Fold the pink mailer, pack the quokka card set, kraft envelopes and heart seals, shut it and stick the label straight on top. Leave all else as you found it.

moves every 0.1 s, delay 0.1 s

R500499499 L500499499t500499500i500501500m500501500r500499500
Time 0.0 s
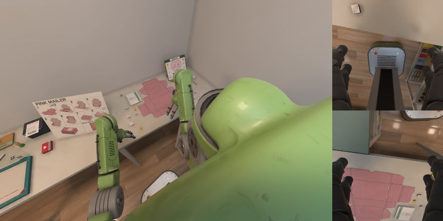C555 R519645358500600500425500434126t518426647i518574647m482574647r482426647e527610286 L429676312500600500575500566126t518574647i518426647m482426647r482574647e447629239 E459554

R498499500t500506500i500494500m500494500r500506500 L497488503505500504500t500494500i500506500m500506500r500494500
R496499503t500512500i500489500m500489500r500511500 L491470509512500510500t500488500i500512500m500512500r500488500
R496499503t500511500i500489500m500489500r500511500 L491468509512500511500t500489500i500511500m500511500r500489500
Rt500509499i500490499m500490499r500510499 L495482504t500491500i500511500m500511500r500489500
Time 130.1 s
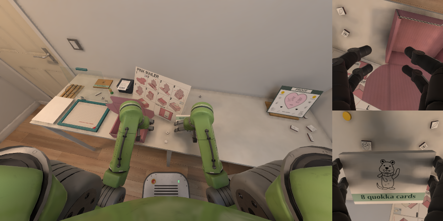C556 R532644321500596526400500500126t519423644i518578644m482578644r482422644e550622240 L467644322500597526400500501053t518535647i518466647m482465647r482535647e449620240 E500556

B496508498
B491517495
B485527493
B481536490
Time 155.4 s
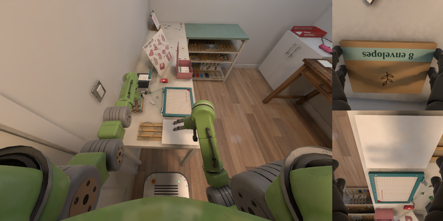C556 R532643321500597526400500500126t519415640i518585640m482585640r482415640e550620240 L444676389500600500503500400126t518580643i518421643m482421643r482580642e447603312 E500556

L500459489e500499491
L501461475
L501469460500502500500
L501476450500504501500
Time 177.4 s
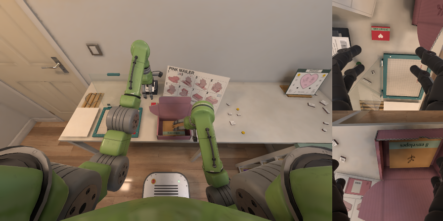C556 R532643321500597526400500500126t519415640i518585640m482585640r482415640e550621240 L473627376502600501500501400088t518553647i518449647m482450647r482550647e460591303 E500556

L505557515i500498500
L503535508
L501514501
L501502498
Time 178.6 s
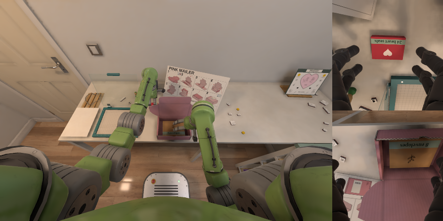C556 R532643321500597526400500500126t519415640i518585640m482585640r482415640e550621240 L475665382499600500499500400093t518554647i518445646m482446647r482554647e462608306 E500556

L500523499
L500521499
L499512499
hold
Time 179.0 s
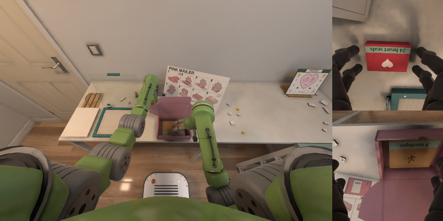C556 R532643321500597526400500500126t519415640i518585640m482585640r482415640e550621240 L475676382499600500499500400093t518554647i518445646m482446647r482554647e462611306 E500556

hold
hold
hold
Lt500496500i500504500m500503500r500497500
Lt500490500i500509500m500508500r500492500
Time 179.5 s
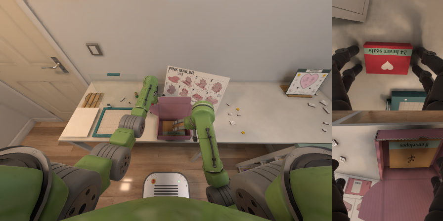C556 R532643321500597526400500500126t519415640i518585640m482585640r482415640e550621240 L475677382499600500499500400093t518554647i518445646m482446647r482554647e462611306 E500556

Lt500488500i500512500m500511500r500489500
Li500512500m500512500r500488500
Li500505500m500505500r500490500
Lt500507500i500501500m500501500r500499500
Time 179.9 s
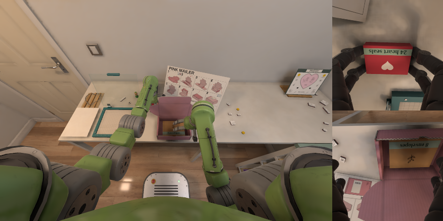C556 R532643321500597526400500500126t519415640i518585640m482585640r482415640e550621240 L475677382499600500499500400072t518544647i518456647m482456647r482544647e462611306 E500556

Lt500501499i500509499m500509499r500492499
Lt500494499i500518498m500518498r500483498
Lt500488499i500522497m500522497r500477497
hold
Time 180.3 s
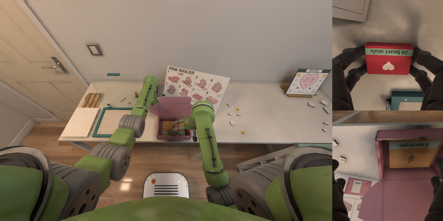C556 R532643321500597526400500500126t519415640i518585640m482585640r482415640e550621240 L475677382499600500499500400069t518545647i518460646m482459646r482544647e462611306 E500556

hold
Lm500518497
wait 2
Lr500476496
hold
L500498499
L500494499r500477497
L500487499
L500475499
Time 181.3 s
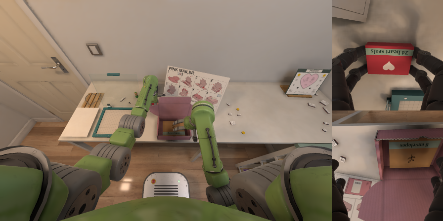C556 R532643321500597526400500500126t519415640i518585640m482585640r482415640e550621240 L475675382499600500499500400069t518545647i518460646m482460646r482544647e462611306 E500556

L500465499
L500461498
L496461495498501500500
L483467484492503501500
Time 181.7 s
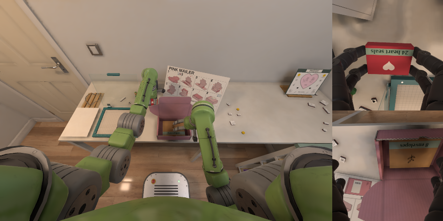C556 R532643321500597526400500500126t519415640i518585640m482585640r482415640e550621240 L475662382499600501499501400069t518545647i518460646m482460646r482544647e462608306 E500556

L468474472487507502500
L459480464489514502500
L457483459493521501500
L457485455497529501500
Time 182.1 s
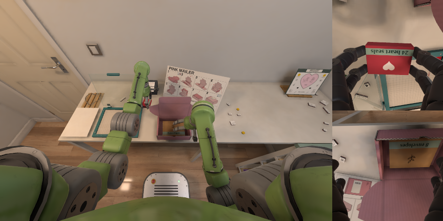C556 R532643321500597526400500500126t519415640i518585640m482585640r482415640e550621240 L462651370496599489485488402069t518545647i518460646m482460646r482544647e457602303 E500556

L459487453500534501500
L467489451503538500500
L477491451505540500500
L492493451506541501500
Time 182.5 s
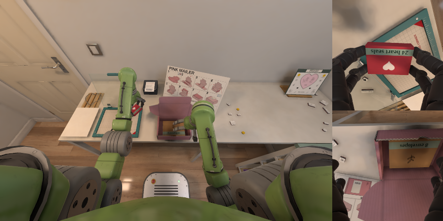C556 R532643321500597526400500500126t519415640i518585640m482585640r482415640e550621241 L448646352492600495440491420069t518545647i518460646m482460646r482544647e452607285 E500556

L509495451508541501500e501512437
L527497453509540501500e502512434
L539498455510537501500
L545499456510536501500
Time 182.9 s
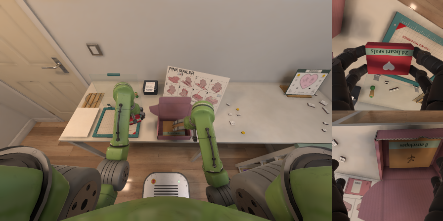C556 R532643322500597526400500500126t519415640i518585640m482585640r482415640e550621241 L453644334493599514407498465069t518545647i518460646m482460646r482544647e451613259 E500556

L542499461510532500500e492514452
Re500500500 L526500475506520500500e493507471
hold
hold
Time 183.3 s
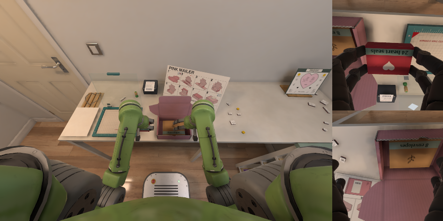C555 R532642322500597526400500500126t519415640i518585640m482585640r482415640e550620242 L467642322499596527400499500069t518545647i518460646m482460646r482544647e449619241 E500556

L500501500499500499500
hold
hold
B499500500
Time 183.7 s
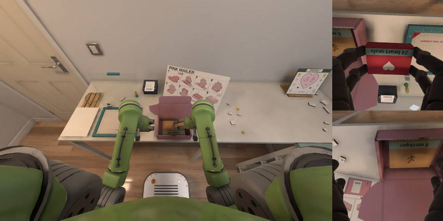C556 R532642322500597526400500500126t519415640i518585640m482585640r482415640e550620241 L467642321500597526400500500069t518545647i518460646m482460646r482544647e449619240 E500556

B491497500
B478492501
B463487502
B451483502
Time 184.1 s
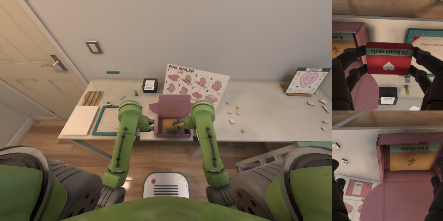C556 R533643320500597525400500500126t519415640i518585640m482585640r482415640e551620240 L468643320500597525400500500069t518545647i518460646m482460646r482544647e450619239 E500555

B444481502
B443480502
B448482502
B457485502
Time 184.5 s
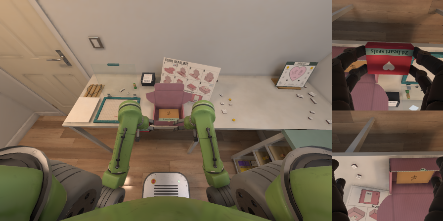C555 R532642322500596526400500500126t519415640i518585640m482585640r482415640e549620245 L467642322500596526400500500069t518545647i518460646m482460646r482544647e447619245 E500556

B470490501
B485495501
hold
hold
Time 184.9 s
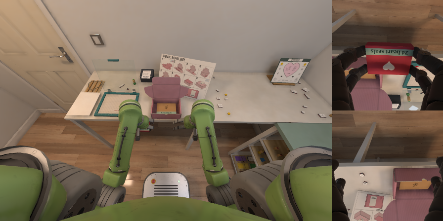C555 R532642323499596526400499500126t519415640i518585640m482585640r482415640e549621244 L467642323499596526400499500069t518545647i518460646m482460646r482544647e448619243 E500556

hold
hold
hold
B500500500
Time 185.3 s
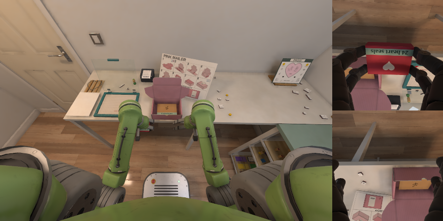C556 R533642321500597526400500500126t519415640i518585640m482585640r482415640e550620240 L467642321500597526400500500069t518545647i518460646m482460646r482544647e449619240 E500556

Rt500501500i500499500r500501500
Rt500504502i500496502m500496502r500504502
Rt500508505i500493505m500492505r500507505
Rt500509506i500491506m500490506r500509506
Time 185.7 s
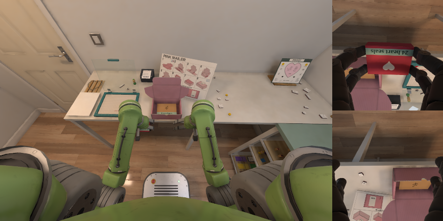C555 R532642322500597526400500500126t519417641i518583641m482583641r482417641e550620241 L467642321500597526400500500069t518545647i518460646m482460646r482544647e449619241 E500556

Rt500507504
Ri500495502r500505502
hold
hold
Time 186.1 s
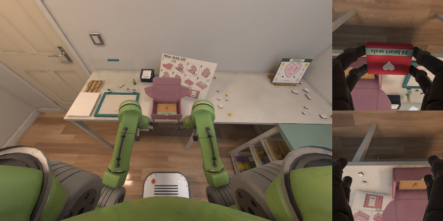C555 R532642322500597526400500500126t519426646i518574647m482574646r482426647e550620241 L467642321500597526400500500069t518545647i518460646m482460646r482544647e449619241 E500556

R506490520494515506500t500501500i500499500m500498500r500501500 L513500516498500500500
R513481541489530511500t500507500i500493500m500493500r500507500 L526500533497500500500
R518475553486537514500t500512500i500488500m500488500r500512500 L533500543496500500500
R518476554487538515500t500511500i500488500m500488500r500511500 L534502545496501500500
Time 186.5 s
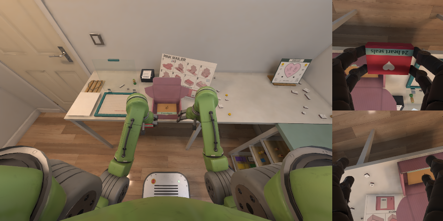C555 R536637332496599516404491527121t519431647i518569647m482569647r482431647e548613252 L474642330499597523400499500069t518545647i518460646m482460646r482544647e452617249 E500556

R515476553488537516500t500508500i500489500m500488500r500511500 L534504543496501500500
R512477552488536517500t500506500i500489500m500488500r500511500e512471562 L534506541496500499500
R507481553489534520500t500505500i500489500m500488500r500511500 L533507539497500499500e522493547
R503487555489532522500t500505500i500489500m500488500r500511500 L532509539497500499500
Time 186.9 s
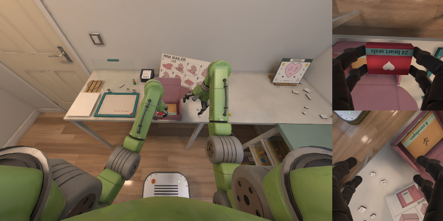C556 R540629353477597503434482573095t519443647i518554647m482553647r482446647e550599277 L487645347499599516400499500069t518545647i518460646m482460646r482544647e460613268 E500556

R503495556487531522500t500507500i500489500m500488500r500511500 L530513538496500499500
R506499558484531522500t500508500i500488500m500488500r500512500 L528516536495500499500
R509503557482531522500t500509500i500488500m500488500r500512500 L518526526493501500500
R510503553482529521500t500509500i500488500m500488500r500512500 L509533515492501500500
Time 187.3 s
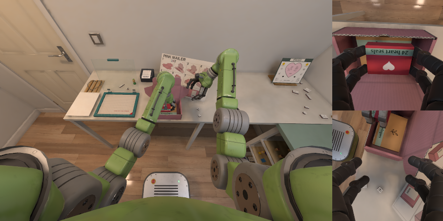C556 R541627376449586499477488597072t519452647i518540647m482538647r482460647e558589299 L499651362499600508400499500069t518545647i518460646m482460646r482544647e469608286 E500556

R507501532489520514500t500509500i500488500m500488500r500512500 L502532505494500499500
R502499511t500510500i500488500m500488500r500512500 L499526501
Rt500512500i500487500m500488500r500513500 L497522498500500499500
Rt500512500i500489500m500495500r500512500 L498519497
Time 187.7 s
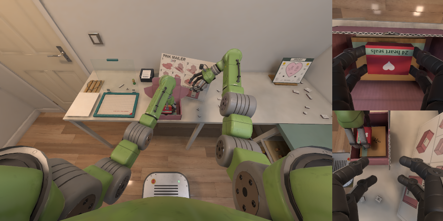C556 R543627388435576500501501600045t519464647i518525647m482524647r482474647e565582311 L500664364499600500400499501069t518545647i518460646m482460646r482544647e470608292 E500556

Rt500512500i500494500m500494500r500506500 L499512498
Rt500513500i500496500r500504500 L500505500
Rt500502500i500495499m500495499r500505499
Rt500505498i500489496m500489496r500511496
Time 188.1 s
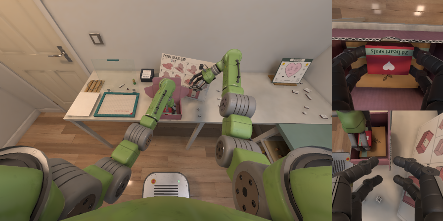C556 R544627388436576501501500600021t519480647i518517647m482517647r482483647e566583312 L501668365500600500400500501069t518545647i518460646m482460646r482544647e471611293 E500556

Rt500504500i500500499m500499500r500500499
Rt500506499i500496499m500496499r500504499
R498499497t500500501i500505502m500505502r500495502 L498498497
R497500497t500500501 L497498497
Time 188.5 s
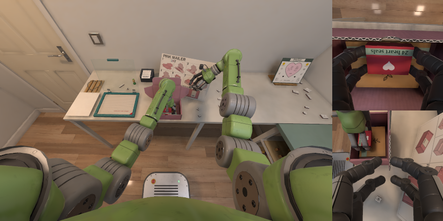C556 R544627388435576501501499600011t519484646i518512645m482512645r482489645e565583312 L500668364500600500400500501069t518545647i518460646m482460646r482544647e471611293 E500556

hold
Rt500501500
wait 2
Lt500495500i500510499m500510499r500487499
Lt500499500i500501500m500501500r500499500
Lt500501500i500499500m500499500r500501500
Lt500502500i500499500m500499500r500501500
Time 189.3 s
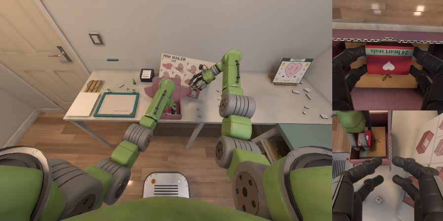C556 R543627388435576501501499600015t519484647i518515647m482516647r482485647e565583312 L500668364500600500400500501072t518546647i518458646m482458647r482546647e470611292 E500556

Lt500502500i500499500m500499500r500501500
Lt500502500i500498500m500498500r500502500
Lt500506500i500490500m500491500r500506500
Lt500504500i500491500
Lt500502500m500494500r500503500
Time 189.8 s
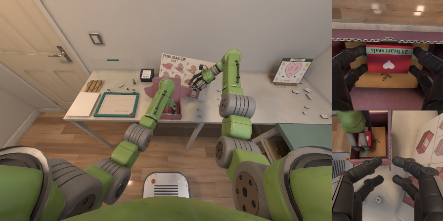C556 R543627388435576501501500600015t519484647i518515647m482516647r482485647e565583312 L500668364500600500400500501079t518550647i518455646m482454647r482549647e470611292 E500556

Li500498500
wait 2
L499494499
L499484499
L499473497503500500500
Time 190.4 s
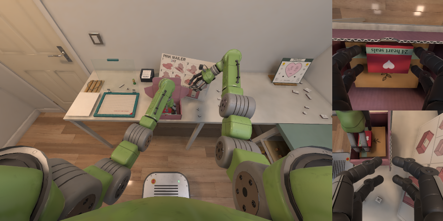C556 R543627388435576501501500600015t519484647i518515647m482516647r482485647e565583312 L500667364500600500400500501087t518552647i518449646m482449647r482552647e470611292 E500556

L499465494508500500500
L497457493508500500500
L494448495501498501500
L484446500494492498500
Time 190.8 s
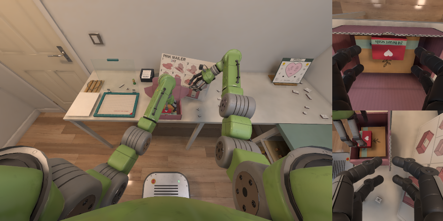C556 R543627388435576501501500600015t519484647i518515647m482516647r482485647e565583311 L500654363500600509400500501087t518552647i518449646m482449647r482552647e469608288 E500556

L469451505489482491500
L456460508486473485500
L448468508485468481500
R498498498 L445473508485465479500e459474517
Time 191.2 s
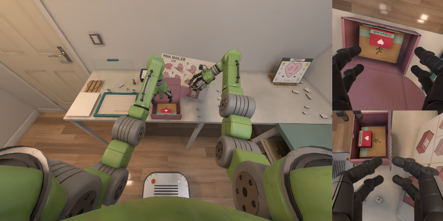C556 R543627388435576501501500600015t519484647i518515647m482516647r482485647e565583312 L489634364510599498403509478087t518552647i518449646m482449647r482552647e463592293 E500556

L445477509484464478500e458485517
Re500502502 L448478513484465478500e458489521
L452479517483467478500e458489524
L456479523481468477500e458489527
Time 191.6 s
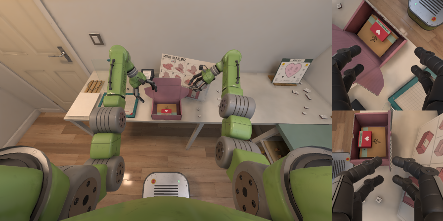C556 R543628388436576501501499600015t519484647i518515647m482516647r482485647e566584312 L469624369543589490432525431087t518552647i518449646m482449647r482552647e447584299 E500555

Re500498502 L460479529479470476500e457489532
L463480532478471476500
L467480533479473477500
L473482528483477480500
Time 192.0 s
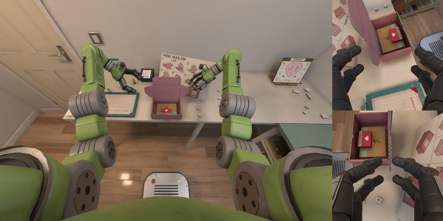C556 R543626388436576501501499600015t519484647i518515647m482516647r482485647e566583311 L452614380574566492476514404087t518552647i518449646m482449647r482552647e429577311 E500556

L486489515491486488500
L497496504
L503499499500499500500
hold
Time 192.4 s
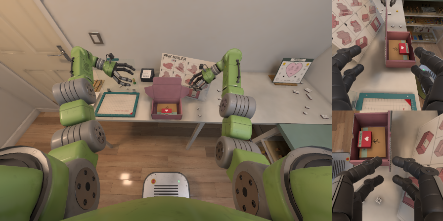C556 R543626387436577501501499600015t519484647i518515647m482516647r482485647e566583311 L445609388587550499499500400087t518552647i518449646m482449647r482552647e421571317 E500556

hold
R497504500t500501500i500499500m500499500 L513501499t500495500i500504500m500504500r500496500
R493508502499500500500 L523500499t500489500i500510500m500509500r500491500
R492510502 L529500499t500488500i500512500m500512500r500488500
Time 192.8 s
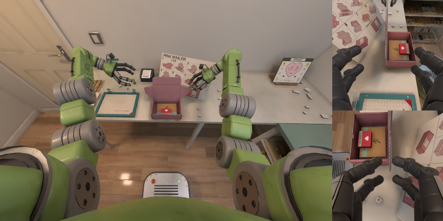C556 R543627388436576501501499600015t519484647i518515647m482516647r482485647e565583311 L447609389586550500499500400085t518551647i518449646m482449647r482551647e421571317 E500556

R493509502499500500500 L529499500500500500500i500512500m500512500r500488500
R494508500 L530499500t500496500i500512500m500512500r500488500
R494506500 L528499499499500500500t500495500i500512500m500512500r500488500
R494506499 L525501499t500491500i500512500m500512500r500488500
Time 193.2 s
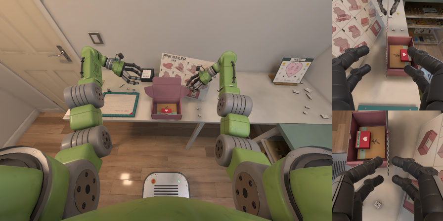C556 R540631389436577499501501600013t519485647i518515647m482515647r482485647e564584313 L459609390586550499499500400059t518539647i518464647m482464647r482537647e428575316 E500556

R495505498500500500500 L523501499t500488500i500512500m500512500r500488500
R495505498 L521503498t500488500i500512500m500512500r500488500
R496504499 L520503498t500488500i500505500m500505500r500495500
R496504498 L518504498t500495500i500505500m500506500r500494500
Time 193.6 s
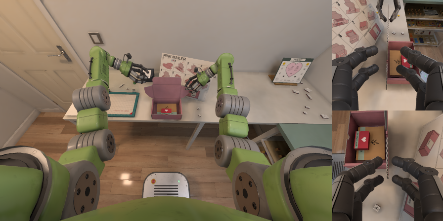C556 R538634389436576499501502600013t519485647i518515647m482515647r482485647e563586313 L468610390586551499499499400032t518526647i518478647m482478647r482522647e433577315 E500556

R496503498 L516504499t500494500i500504500
R496504498 L515504498t500497499i500505499m500505499r500495499
R496503498 L514505498t500490497i500514495m500514495r500486495
R496503498 L514505498t500498499i500502499m500503499r500497499
